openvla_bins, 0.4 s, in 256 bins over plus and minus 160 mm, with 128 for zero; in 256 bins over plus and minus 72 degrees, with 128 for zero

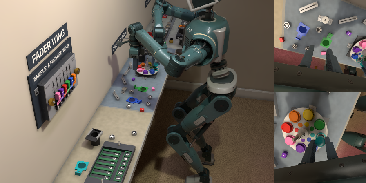R 112 -171 2080, -4 75 66, 96 -15 23, 24. L -7 -134 1853, 0 85 53, 18 -52 84, 32. Base. Camera 1885, 0 -85 -53

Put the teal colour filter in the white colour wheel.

128 134 131 128 127 128 34 128 128 128 128 128 128 74 128 128 128
